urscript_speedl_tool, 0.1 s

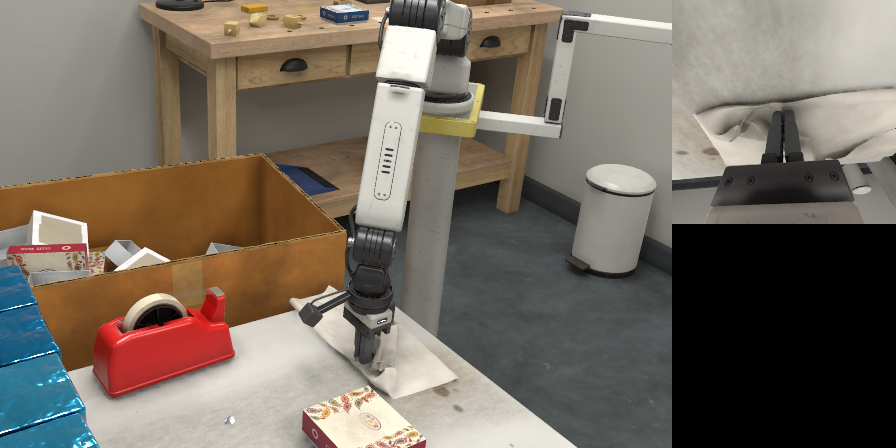R 77 732 1052, -3 100 4, -57 -5 82, 2. Camera 1497, 2 44 90, 100 -5 0

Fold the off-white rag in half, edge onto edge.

speedl(in_tool([0.000, 0.000, 0.000, 0.00, 0.00, 0.00]), a=5)
rq_move(251)
